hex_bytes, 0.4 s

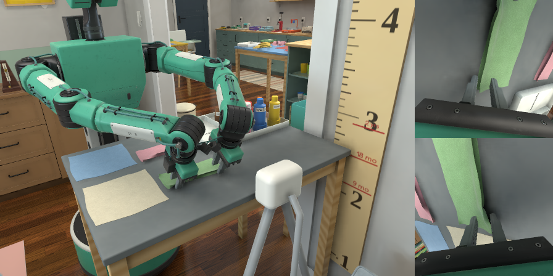R -113 467 746, -25 88 40, 45 47 -76, 24. L 11 466 818, -24 89 40, -46 -47 76, 24. Base. Camera 489, -2 41 91, 100 5 0

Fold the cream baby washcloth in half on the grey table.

8028197DD7848097FAC777FF7E07CF88D7FA801C7A800800800
